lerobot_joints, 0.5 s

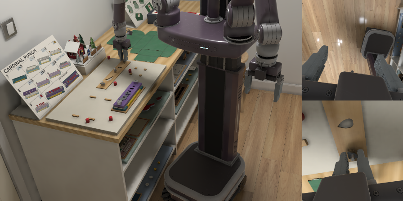R joints 99 57 33 78 1 12 -114, 2 -568 54, 0 0 -100, 25 -97 0, 20. L joints 38 20 17 101 0 43 -38, 363 423 341, 0 0 -100, 0 -100 0, 94. Torso joints 860. Base. Camera 1393 782 1048, -63 -53 -56, -60 80 -7
{"right_j1.pos": 98.8, "right_j2.pos": 56.7, "right_j3.pos": 33.5, "right_j4.pos": 77.6, "right_j5.pos": 0.5, "right_j6.pos": 12.4, "right_j7.pos": -113.9, "right_grip.pos": 22, "left_j1.pos": 37.8, "left_j2.pos": 19.7, "left_j3.pos": 16.8, "left_j4.pos": 101.0, "left_j5.pos": 0.0, "left_j6.pos": 42.6, "left_j7.pos": -37.9, "left_grip.pos": 100, "t1.pos": 860.3, "forward.pos": 0.0, "left.pos": 0.0, "turn_left.pos": 0.0}

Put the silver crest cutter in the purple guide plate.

{"right_j1.pos": 98.7, "right_j2.pos": 57.0, "right_j3.pos": 33.7, "right_j4.pos": 77.4, "right_j5.pos": -0.4, "right_j6.pos": 11.5, "right_j7.pos": -113.0, "right_grip.pos": 0, "left_j1.pos": 37.8, "left_j2.pos": 19.7, "left_j3.pos": 16.9, "left_j4.pos": 101.0, "left_j5.pos": 0.0, "left_j6.pos": 42.5, "left_j7.pos": -37.8, "left_grip.pos": 100, "t1.pos": 860.3, "forward.pos": 0.0, "left.pos": 0.1, "turn_left.pos": 0.0}
